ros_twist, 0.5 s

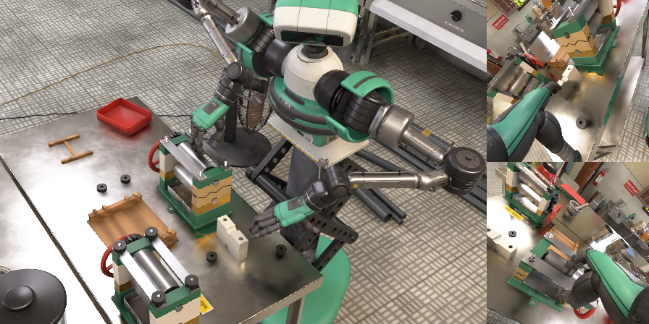R 406 0 182, 0 0 -100, 100 0 0, 29, tips 15 25 124, 24 68 125, 7 69 125, -10 40 66, -21 39 60. L 360 294 72, 0 0 -100, -82 57 0, 96, tips 15 36 106, 21 -130 107, 4 -130 108, -12 -131 105, -31 -125 83. Base. Camera 1174 1072 1183, -50 -60 -62, -80 60 7

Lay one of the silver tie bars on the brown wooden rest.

right_twist: {linear: {x: 0.000, y: 0.001, z: -0.006}, angular: {x: 0.00, y: 0.00, z: 0.00}}
right_gripper: {position: 0.028}
right_thumb: {thumb_x: 0.000, thumb_y: 0.003, thumb_z: 0.001}
right_index: {index_x: 0.000, index_y: -0.001, index_z: 0.001}
right_middle: {middle_x: -0.001, middle_y: -0.004, middle_z: 0.001}
right_ring: {ring_x: 0.000, ring_y: 0.000, ring_z: 0.000}
right_little: {little_x: 0.000, little_y: 0.000, little_z: 0.000}
left_twist: {linear: {x: 0.000, y: 0.000, z: 0.000}, angular: {x: 0.00, y: 0.00, z: 0.00}}
left_gripper: {position: 0.096}
left_thumb: {thumb_x: 0.000, thumb_y: 0.000, thumb_z: 0.000}
left_index: {index_x: 0.000, index_y: 0.000, index_z: 0.000}
left_middle: {middle_x: 0.000, middle_y: 0.000, middle_z: 0.000}
left_ring: {ring_x: 0.000, ring_y: 0.000, ring_z: 0.000}
left_little: {little_x: 0.000, little_y: 0.000, little_z: 0.000}
cmd_vel: {linear: {x: 0.000, y: 0.000}, angular: {z: 0.000}}
